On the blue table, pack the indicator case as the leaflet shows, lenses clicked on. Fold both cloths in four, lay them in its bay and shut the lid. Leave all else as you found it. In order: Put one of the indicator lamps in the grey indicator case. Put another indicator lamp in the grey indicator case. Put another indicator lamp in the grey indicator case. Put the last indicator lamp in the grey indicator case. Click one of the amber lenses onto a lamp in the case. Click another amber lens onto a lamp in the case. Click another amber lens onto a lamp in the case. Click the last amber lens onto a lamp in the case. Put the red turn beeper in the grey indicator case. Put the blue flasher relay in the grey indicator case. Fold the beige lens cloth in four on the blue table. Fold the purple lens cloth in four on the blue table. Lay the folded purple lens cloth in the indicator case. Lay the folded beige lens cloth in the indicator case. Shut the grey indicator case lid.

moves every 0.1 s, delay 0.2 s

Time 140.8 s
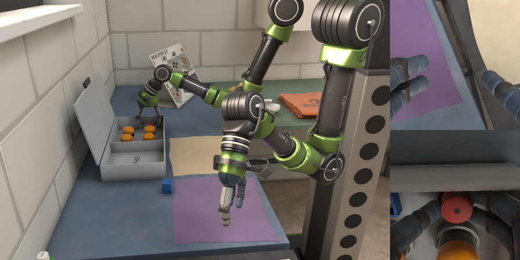C524 R454636573500600499599500516021t500481645i512519646m488519646e553607564 L523616400500600500464500407052t500535646i512466646m488466646e590612448

Rt500498500i500502500m500502500
Rt500497500i500504500m500504500
Rt500497500i500504500m500504500
Rt500497500
Ri500502500m500503500
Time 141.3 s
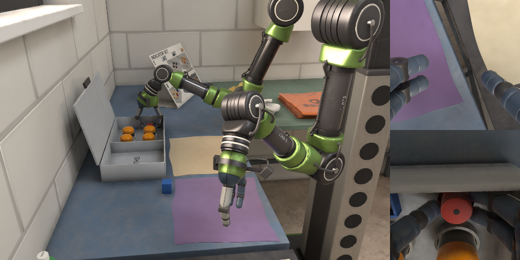C524 R454637573500600499599500516026t500478645i512521646m488521646e553607564 L523616400500600500464500407052t500535646i512466646m488466646e590612448

hold
Rt500499500i500501500
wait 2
R501490500
R501479500
R500465500
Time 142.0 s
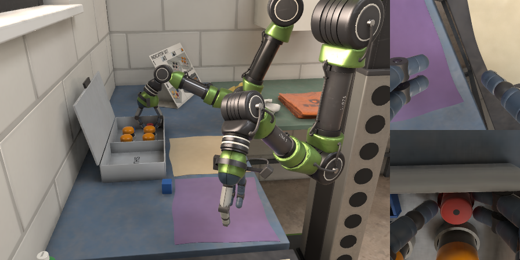C524 R454636573500600499599500516033t500474645i512525646m488525646e553607564 L523616400500600500464500407052t500535646i512466646m488466646e590612448

R501457497
R504462486500496500500
R508474473500491500500
R511487460500486500500
R513494453500484500500
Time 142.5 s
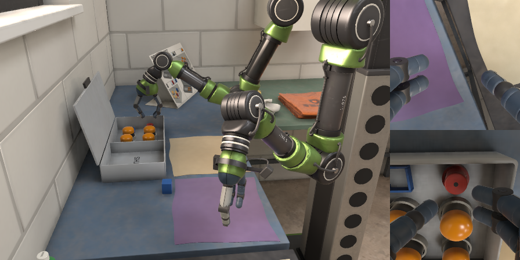C524 R455622569500600499598501520033t500474645i512525646m488525646e549605564 L523616400500600500464500407052t500535646i512466646m488466646e590612448

R514498449500483499500
R514500449500483500500
R513500448500482500500
R514500448500482500500
R514500448500482500500
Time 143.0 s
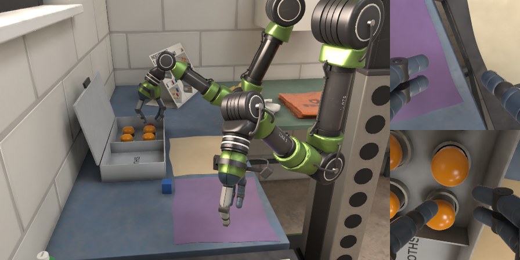C524 R460620549500600500591500542033t500474645i512525646m488525646e551606559 L523616400500600500464500407052t500535646i512466646m488466646e590612448

R514500449500483500500
R513500449500482500500
R513500449499481500500
R513500448499480499500
R514500448499480499500
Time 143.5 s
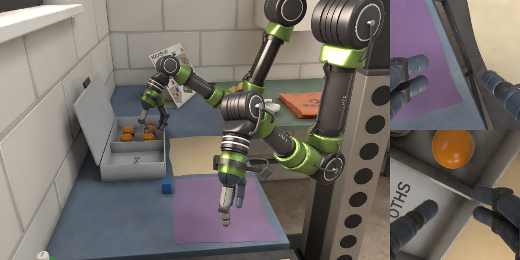C524 R466621524499600501574500568033t500474645i512525646m488525646e553607552 L523616400500600500464500407052t500535646i512466646m488466646e590612448

R513499448500480500500
R513499448499480500500
R513500449499480500500
R513500449499480500500
R513500449500480500500
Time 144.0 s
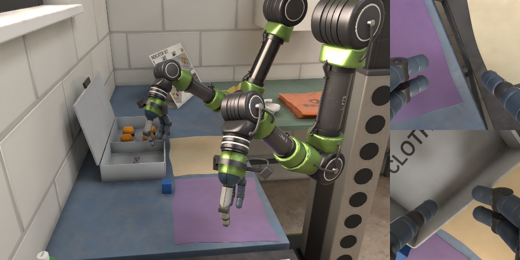C524 R471621500500600501549499587033t500474645i512525646m488525646e551605545 L523616400500600500464500407052t500535646i512466646m488466646e590612448

R514500448499480500500
R513500448499480500500
R513500449499480500500
R513500450500480500500
R513502452499481500500
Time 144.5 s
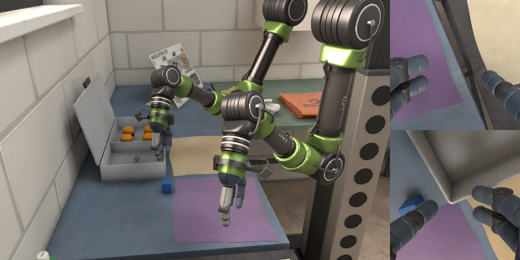C524 R476621479500600501523499597033t500474645i512525646m488525646e548602538 L523616400500600500464500407052t500535646i512466646m488466646e590612448

R510508463499485500500
R507515476499490500500
R504518489
R502517497
hold
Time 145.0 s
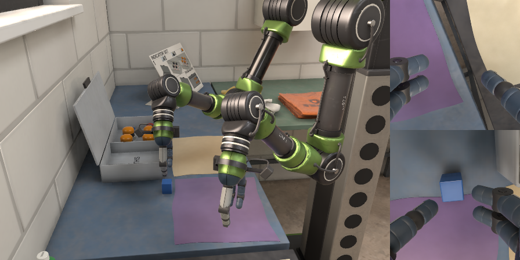C524 R480626462500600501500499600033t500474645i512525646m488525646e545598529 L523616399500600500464500407052t500535646i512466646m488466646e590612448

R501504501
hold
hold
hold
hold
hold
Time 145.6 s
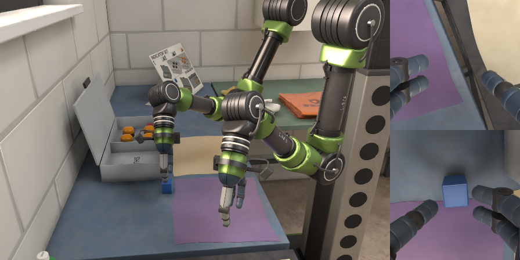C524 R481629462500600500500500600033t500474645i512525646m488525646e546599529 L523616400500600500464500407052t500535646i512466646m488466646e590612448

R500499502
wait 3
R502501501t500496500i500504500m500503500
R502504500
R503507500m500503500
R502509500
R502510501
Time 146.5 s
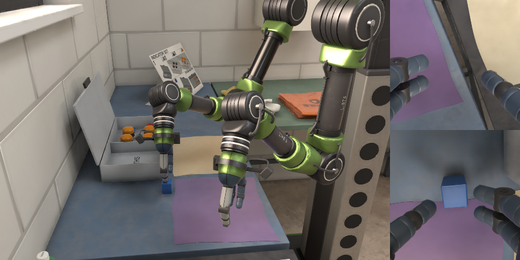C524 R481629462500600500500500600038t500472645i512527646m488527646e546599530 L523616400500600500464500407052t500535646i512466646m488466646e590612448

R502510501
R501510501
R501510501
R501509501
R501508501
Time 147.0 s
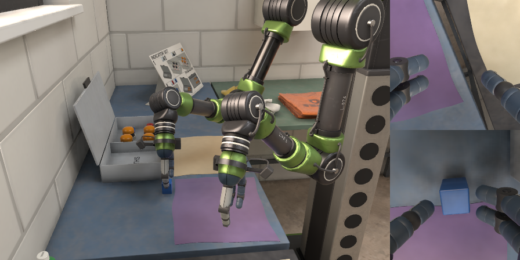C524 R481634462500600500500500600041t500470645i512529646m488528646e547600530 L523616400500600500464500407052t500535646i512466646m488466646e590612448

R501506501
R501504500
hold
hold
hold
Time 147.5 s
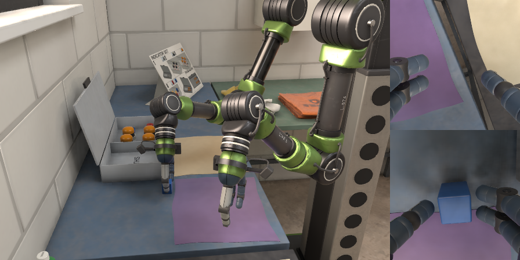C524 R481637462500600500500500600041t500470645i512529646m488528646e548600531 L523616400500600500464500407052t500535646i512466646m488466646e590612448

Rt500504500i500496500m500496500
Ri500495500m500495500
Rt500504500
Rt500504500i500495500m500495500
Rt500504500i500495500m500495500
Rt500504500i500495500
